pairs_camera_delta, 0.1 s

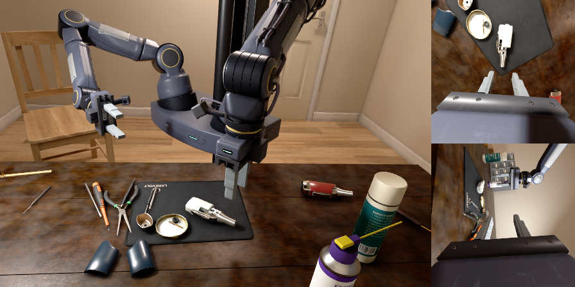R -246 -46 746, 64 39 -66, 6 -88 -47, 46. L 41 85 580, -6 88 48, 50 -39 77, 40. Camera 454, 6 -88 -47

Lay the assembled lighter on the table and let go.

R: position x=+0 y=+0 z=+0 rotation rx=+0.0 ry=+0.1 rz=+0.0 | L: position x=+1 y=-15 z=-9 rotation rx=+0.1 ry=+0.1 rz=+0.0
